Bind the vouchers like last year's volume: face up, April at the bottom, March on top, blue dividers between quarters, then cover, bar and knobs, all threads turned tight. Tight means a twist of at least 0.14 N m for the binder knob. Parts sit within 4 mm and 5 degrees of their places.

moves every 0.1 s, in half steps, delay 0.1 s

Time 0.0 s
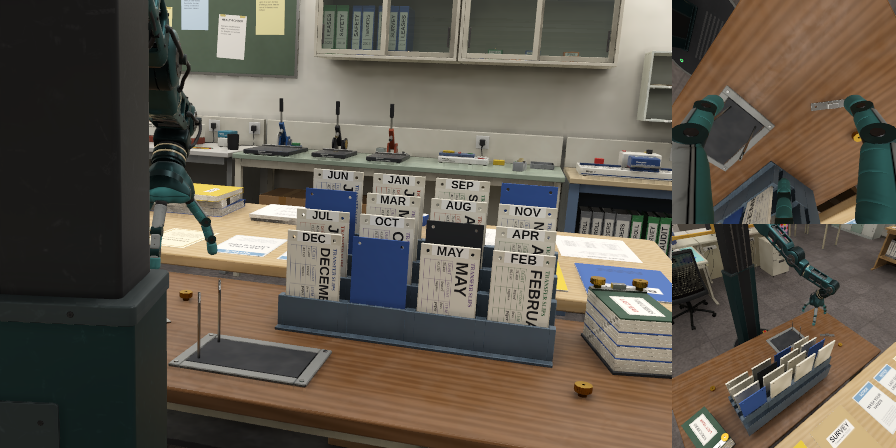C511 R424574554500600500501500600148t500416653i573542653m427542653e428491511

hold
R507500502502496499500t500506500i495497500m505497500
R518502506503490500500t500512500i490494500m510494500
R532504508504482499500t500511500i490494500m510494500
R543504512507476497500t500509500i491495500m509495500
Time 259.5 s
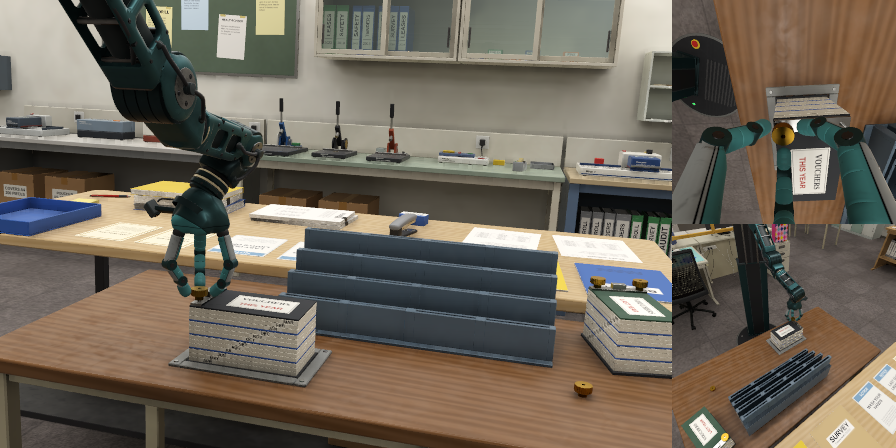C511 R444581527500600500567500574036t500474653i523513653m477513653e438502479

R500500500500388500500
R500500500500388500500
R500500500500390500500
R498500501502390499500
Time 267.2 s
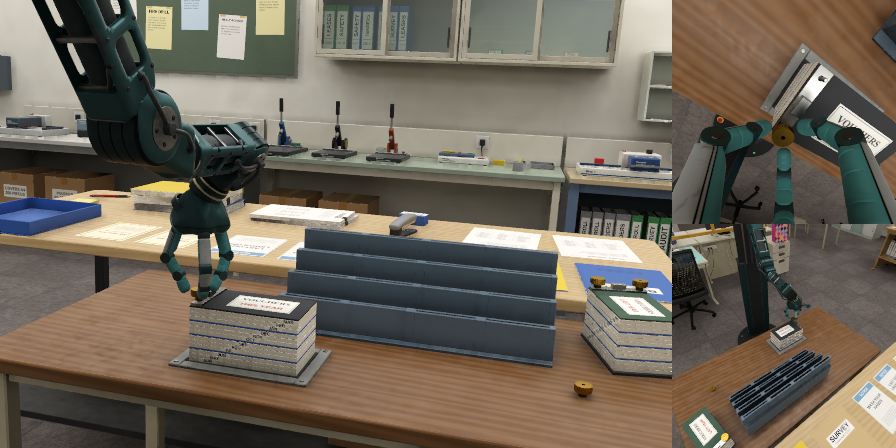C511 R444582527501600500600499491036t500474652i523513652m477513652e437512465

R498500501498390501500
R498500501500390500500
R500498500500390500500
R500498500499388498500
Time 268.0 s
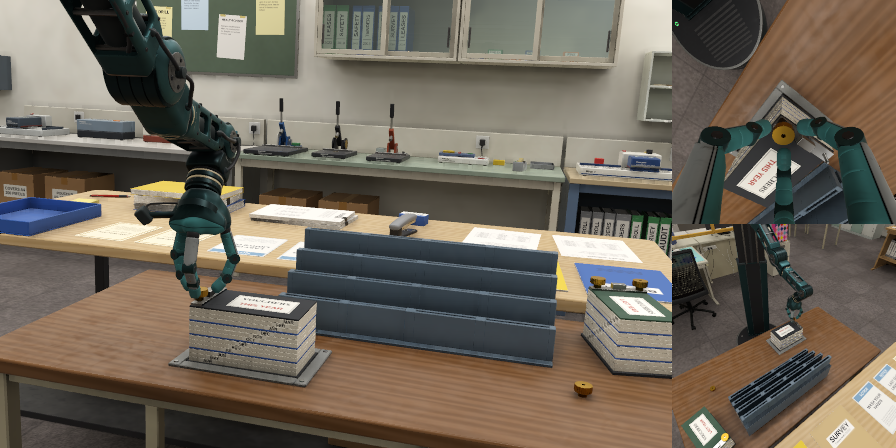C511 R444581527500600500501500600036t500474652i523513652m477513652e433497485

R499500498502388499500
R499500498502388499500
R500500500502390499500
R500502500500390500500
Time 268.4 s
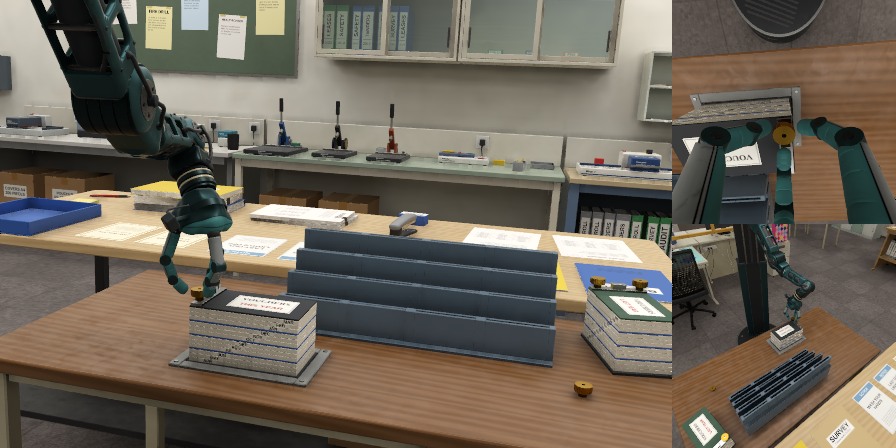C511 R444581527499600500428500569036t500474652i523513652m477513652e425507475

R499502498500390500500
R499500498502388499500
R499500498502388499500
R499500498501390502500
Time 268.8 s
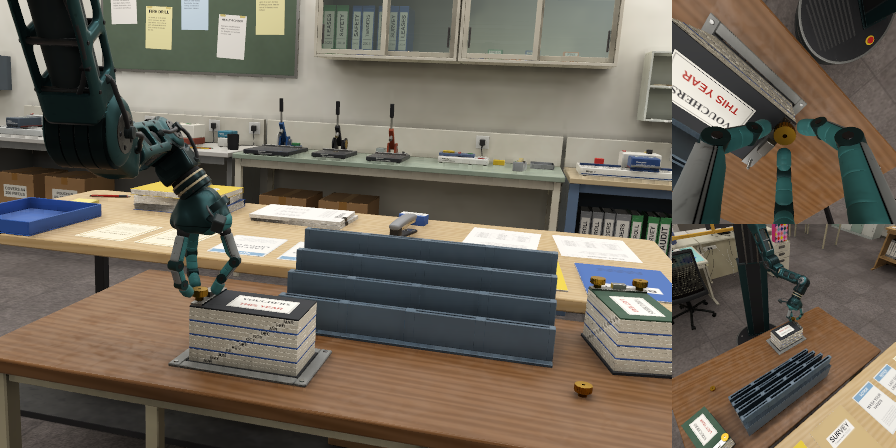C511 R444581527500600499400500494036t500474652i523513652m477513652e423516461

R500502500501390502500
R500502500503392500500
R501500502503418500500
R501498502503460500500
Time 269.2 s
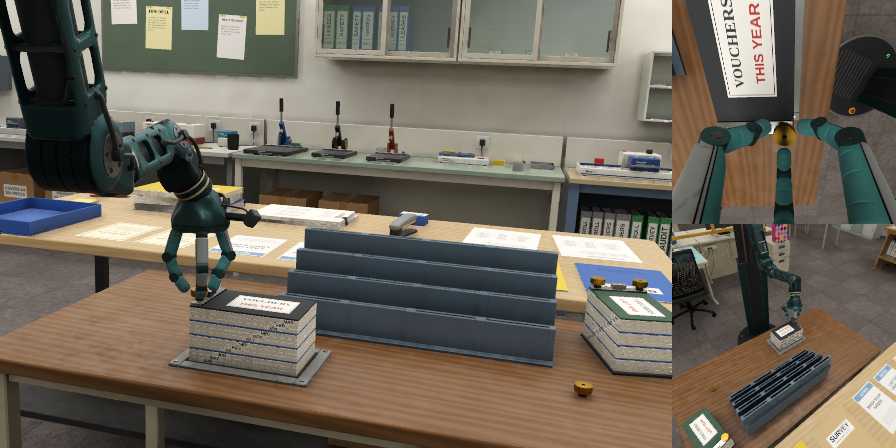C511 R444581527500600499436499423036t500474652i523513652m477513652e424521448

R500500500
hold
hold
hold
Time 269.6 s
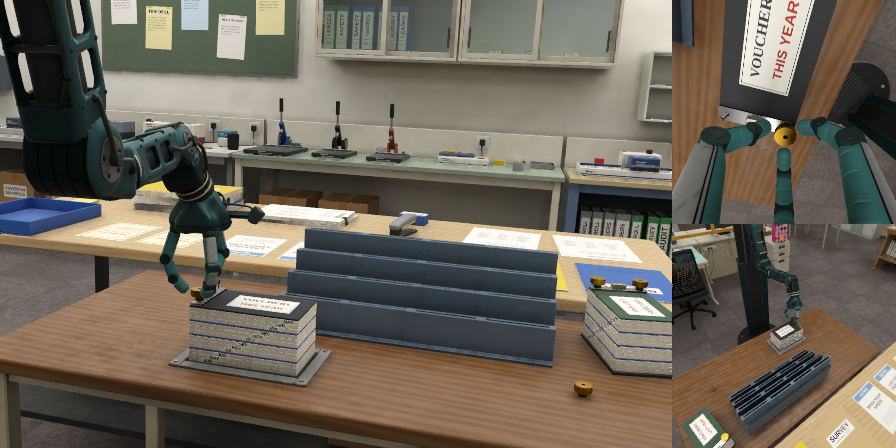C511 R444581527501600500451500413036t500474652i523513652m477513652e424522446

R502502499t500502500i498499500m502499500
R502504499t500504500i496498500m504498500
R500504500
Rt500504500i496498500m504498500
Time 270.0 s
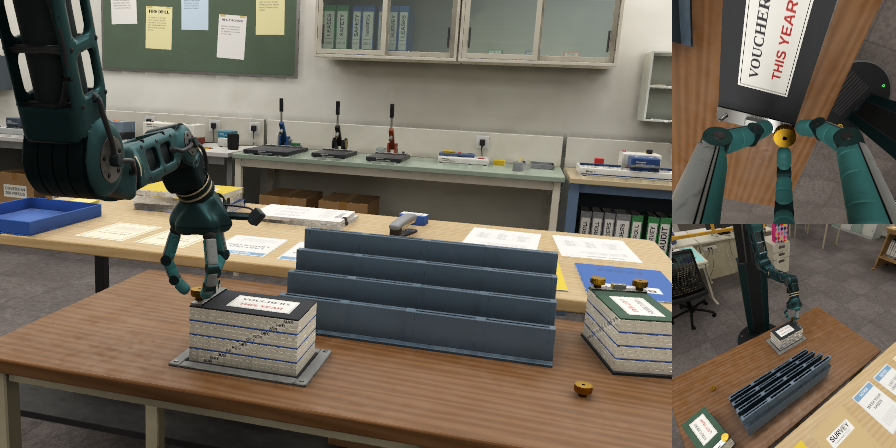C511 R444582527500600500450500413031t500477652i521512652m479512652e424522446

R498500501t500504500i496498500m504498500
Rt500504500i496498500m504498500
R500500500t500504501i499500500m501500500
R500500500500506500500t500504501
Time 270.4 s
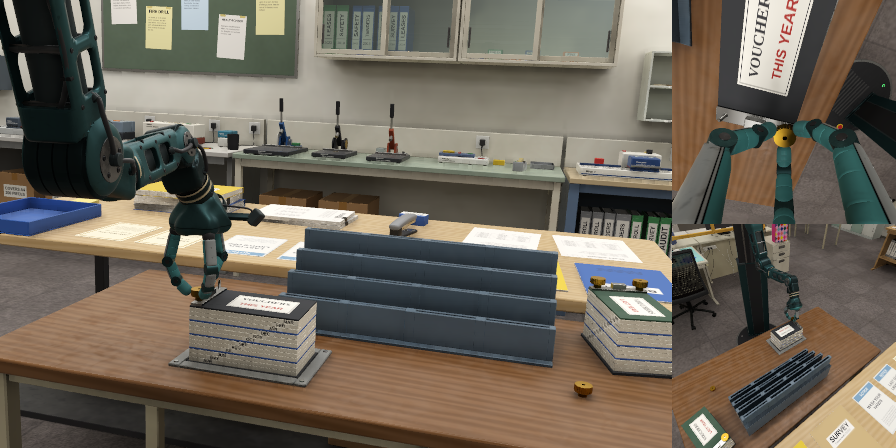C511 R444582527500600500450500413024t500481652i518511653m482510653e424522446

R500502500498542501500t500501499i495497498m505497498
R500502500498582501500t500505496i490494495m511494495
R500502500500604500500t500509494i485492492m515491492
R500500500500610497500t500511495i486492493m514492493
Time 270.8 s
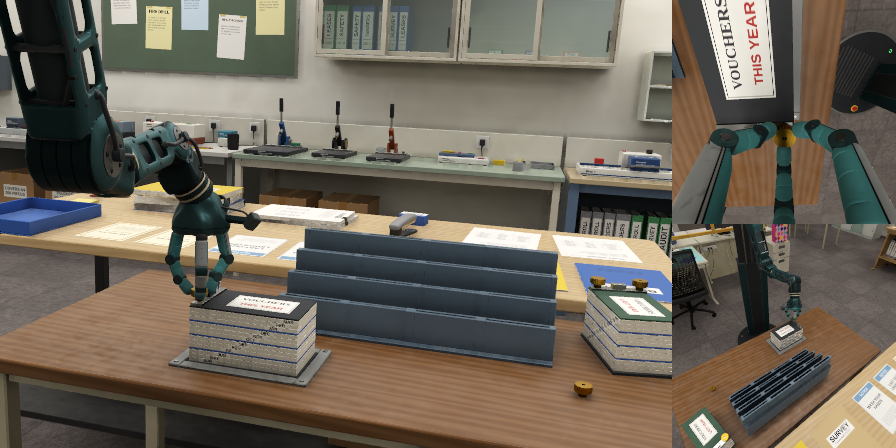C511 R444582527499600499420499439021t500481652i517510652m483510652e423521450

R500498500499612498500
R500498500500612500500
R500498500500610500500
R498498501500610500500
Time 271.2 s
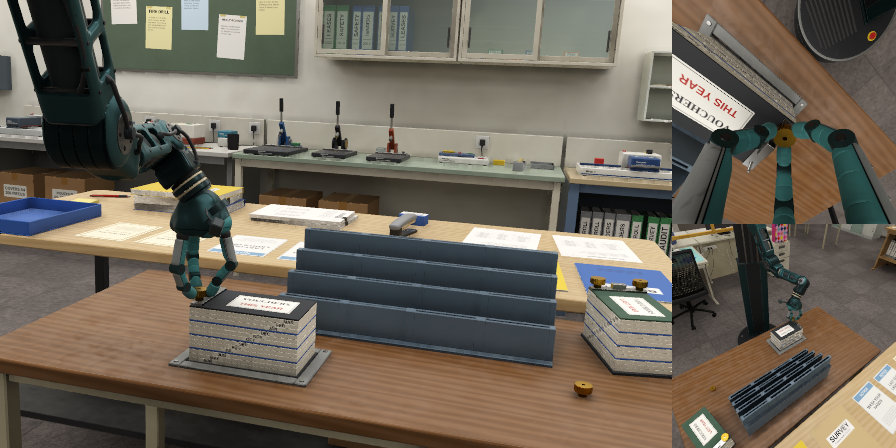C511 R444582527500600500402500517020t500482652i517510652m484509652e423515462

R498498501500610500500
R500498503498610501500
R500498503498610501500
R500498503500610500500
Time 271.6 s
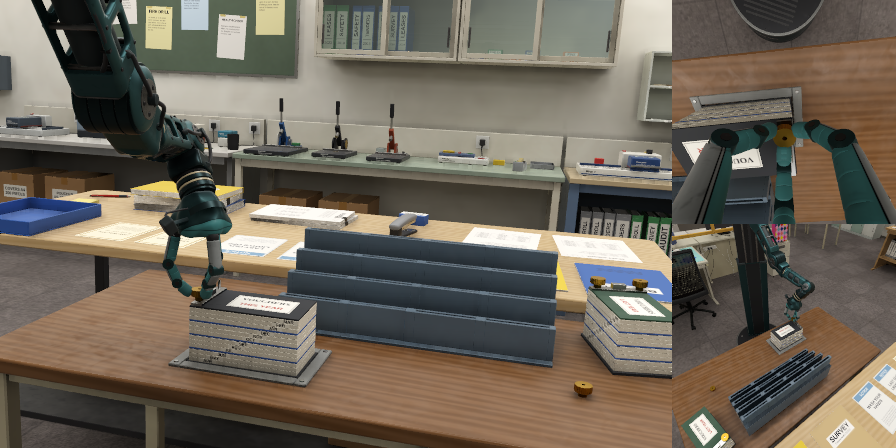C511 R444582527500600500445500584020t500482652i517510652m484509652e426506477

R500498503500610500500
R500498503501612502500
R500498503501612502500
R500498503501612502500
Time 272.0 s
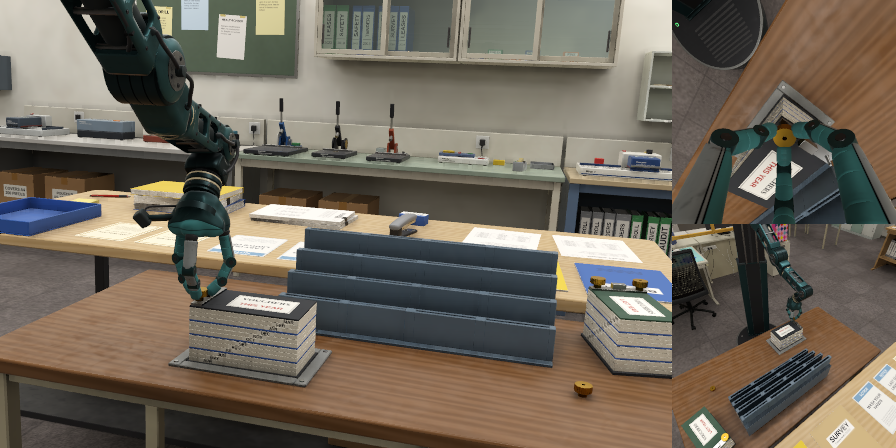C511 R444582526501600499523500597020t500482652i516510652m484509652e434496486

R501498504501612502500i488492494m512492494
R501498504503610500500
R503498503503610500500
R501498502503610500500
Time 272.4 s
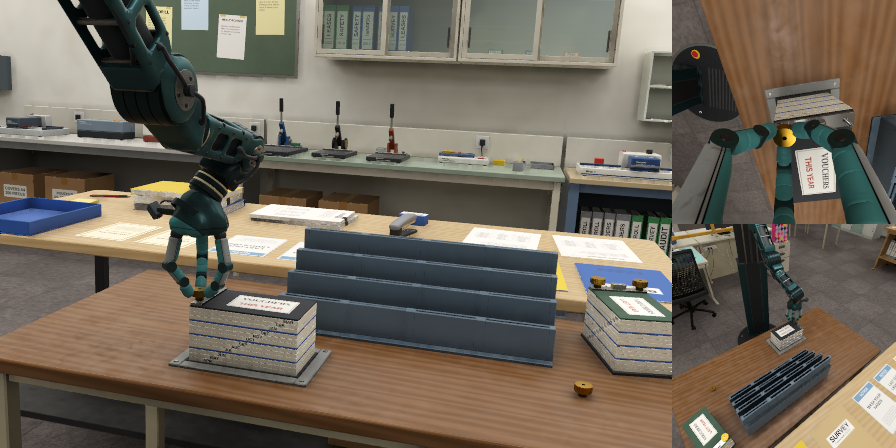C511 R444582527501600499587500550020t500482652i517510652m484509652e439502478

R501498502502612499500
R503498500502612499500t500511495i488491494m512492494
R503498500503610500500i488491494m512492494
R503498500502610499500i488491494m512492494
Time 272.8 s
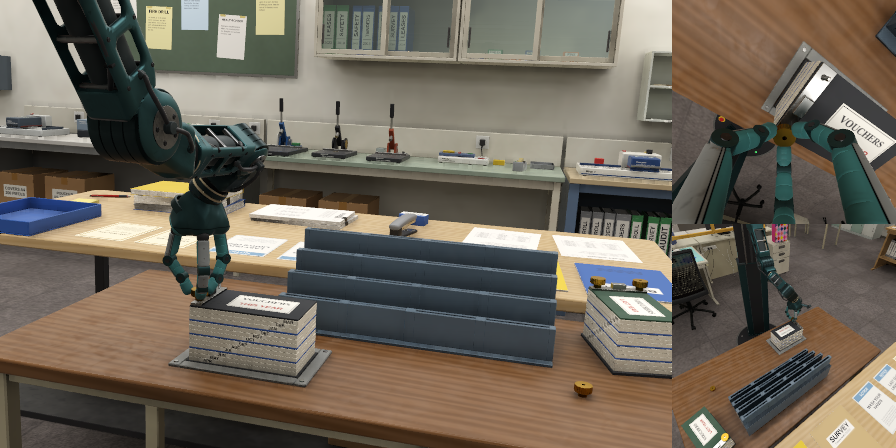C511 R444582527500600499595499470020t500482652i516510652m484509652e436513463

R503498500502612499500i488491493m512492493
R502500499502610499500i488491493m512492493
R503498497502608499500i488491493m512491493
R502498499502604499500i489491494m512491494
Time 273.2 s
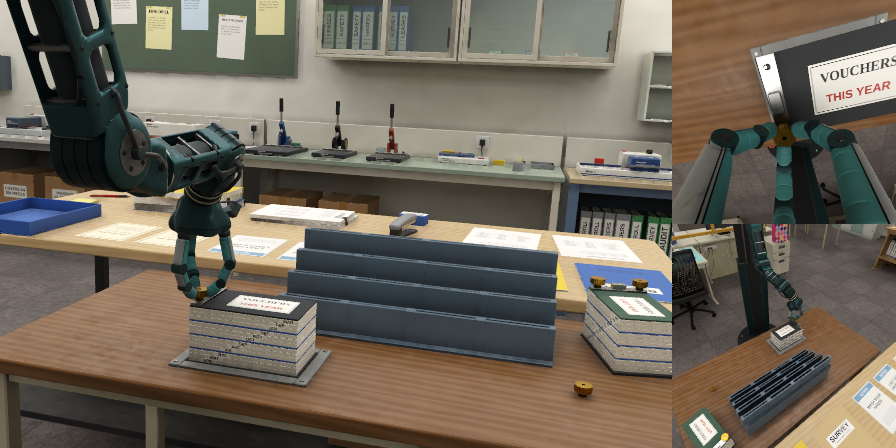C511 R444582527499600499544499410020t500482652i516509652m484509652e430520451

R503498500502572499500i489491494m512491494
Ri489491494m512491494
Rt500509495i490492495m510492494
Rt500510495i489491494m511491493
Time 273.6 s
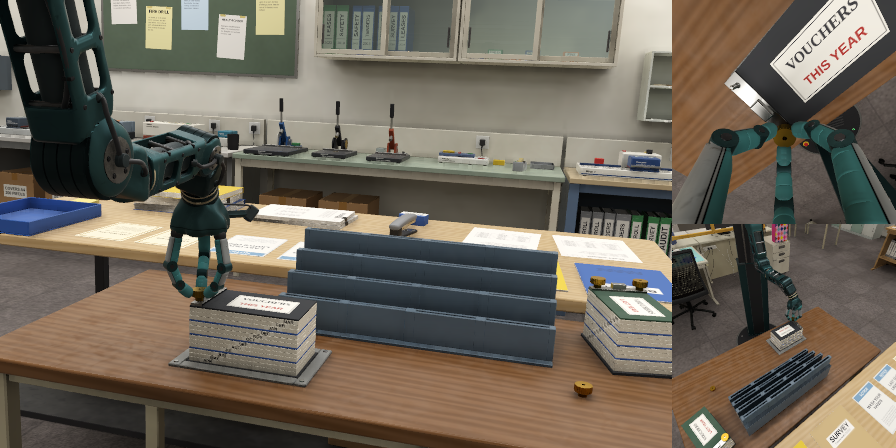C511 R444582527499600500504500400020t500482652i516510652m484509653e427522446

R502498499502500499500t500509496i490492495m510492494
R502498499500504497500t500504499i496497498m504497498
R502498499499506498500t500499500i501500500m500500501
Rt500499500m499501500
R502500499500502500500t500498500i501501500m499501500
